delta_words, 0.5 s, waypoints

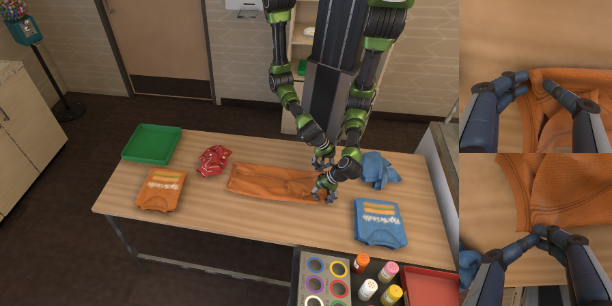R 366 1120 931, 3 100 -1, -97 3 25, 0, tips 0 -3 140, 12 5 143, -12 6 144. L 353 1171 792, 2 100 0, -98 2 18, 20, tips 0 19 144, 12 -18 146, -12 -18 146. Base. Camera 1190, -4 73 68, 100 6 0

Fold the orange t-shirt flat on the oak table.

R right 0t500519489i500484492m500483491 L left 5 down 2 away 1 tipaway 0 close 20t500473488i500524491m500523491 B500500500
